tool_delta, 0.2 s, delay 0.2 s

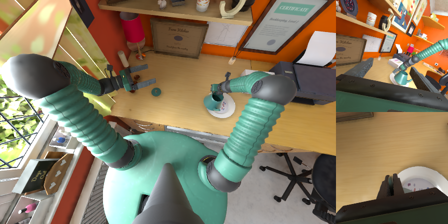R 351 749 480, 0 88 48, 100 1 -1, 10. L -99 483 406, 91 8 41, 42 -15 -90, 110. Camera 870, 0 93 36, 100 0 0

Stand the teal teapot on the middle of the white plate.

R501580524497499504490 L500501500500500500500
